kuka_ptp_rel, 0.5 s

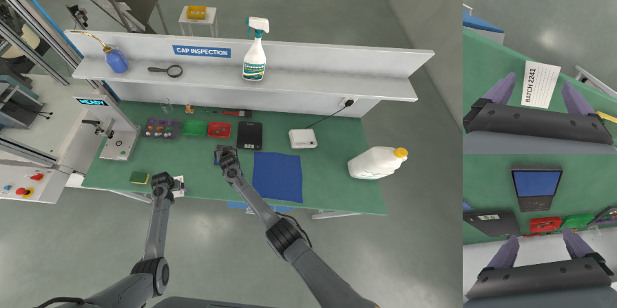R joints 26 -11 -42 47 14 -36 22, 618 77 150, 66 17 -73, -22 97 3, 89. L joints -1 -3 15 78 8 -75 -9, 391 338 41, 1 0 -100, -25 97 0, 94. Torso joints 716. Base. Camera 220 5 977, 41 4 -91, 9 -100 0

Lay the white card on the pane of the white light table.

L: PTP_REL {A1 0.19, A2 0.08, A3 0.21, A4 -0.24, A5 -0.13, A6 0.04, A7 -0.07}
